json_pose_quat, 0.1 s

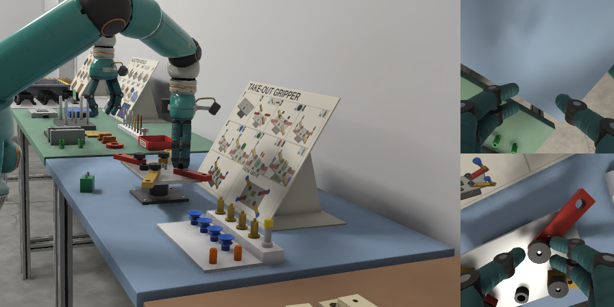R 526 -108 953, 0 1 -100, -24 -97 -1, 27, tips 0 -22 145, 12 22 146, -12 21 146. L 392 335 1005, 0 0 -100, -78 -63 0, 41, tips 0 30 145, 12 -29 146, -12 -29 146. Base. Camera 250 -1367 1217, 29 94 -19, 96 -29 5
{"right": {"position": [0.526, -0.108, 0.953], "rotation": [0.004, -0.993, 0.121, -0.002], "gripper": 0.027, "thumb": [0.000, -0.022, 0.145], "index": [0.012, 0.022, 0.146], "middle": [-0.012, 0.021, 0.146]}, "left": {"position": [0.392, 0.335, 1.005], "rotation": [0.000, -0.902, 0.432, 0.002], "gripper": 0.041, "thumb": [0.000, 0.030, 0.145], "index": [0.012, -0.029, 0.146], "middle": [-0.012, -0.029, 0.146]}, "base": [0.000, 0.000, 0.000]}

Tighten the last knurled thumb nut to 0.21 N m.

{"right": {"position": [0.525, -0.109, 0.951], "rotation": [0.002, -0.997, -0.075, -0.005], "gripper": 0.029, "thumb": [0.000, -0.023, 0.145], "index": [0.012, 0.023, 0.146], "middle": [-0.012, 0.022, 0.146]}, "left": {"thumb": [0.000, 0.029, 0.146], "middle": [-0.012, -0.028, 0.147]}}
